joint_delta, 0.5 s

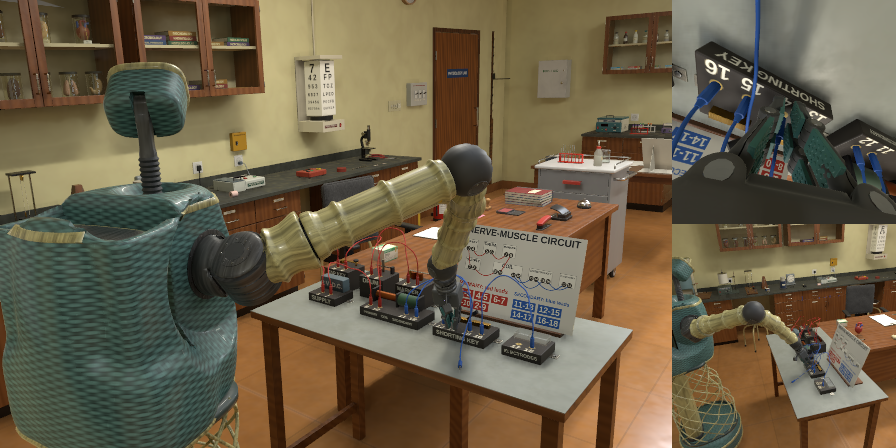R joints 129 51 14 104 -104 -26 59, 770 -489 65, 43 -3 -90, 5 100 -1, 11. Torso joints 679. Base. Camera -934 -927 817, 87 43 -24, 43 -90 -4

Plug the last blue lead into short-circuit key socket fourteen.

R475473525445744427291495 B500500500
